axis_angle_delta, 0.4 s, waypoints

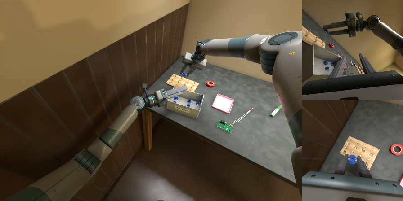R 881 -302 959, 43 12 -89, -29 -92 -27, 36. L 667 -225 1003, 30 -95 4, -44 -10 89, 55. Camera 136 -8 1515, 68 -6 -74, -9 -100 0

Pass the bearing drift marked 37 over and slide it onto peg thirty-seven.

right position: 5.2 1.6 -2.0; rotation: -0.80 -0.48 0.36 19.6; gripper: 2.6
left position: 0.0 -0.1 0.0; rotation: 0.99 0.02 0.13 0.8
